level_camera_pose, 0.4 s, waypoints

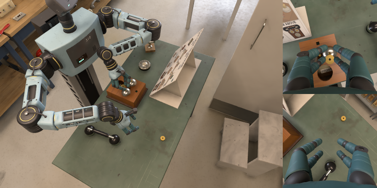R -95 949 411, 40 91 13, 30 0 -96, 36, tips 19 -26 131, 19 26 131, -19 26 131, -19 -27 131. L -145 950 643, 36 87 -33, -68 0 -73, 12, tips 19 15 129, 19 -13 129, -19 -18 130, -19 18 130. Base. Camera 1953, -4 85 53, 100 5 0
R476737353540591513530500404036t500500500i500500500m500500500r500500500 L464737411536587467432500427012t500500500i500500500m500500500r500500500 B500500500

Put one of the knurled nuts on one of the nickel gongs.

R476737353540591512530500404036 L464738411536587467432500427001t500497499i500502499m500509497r500491497
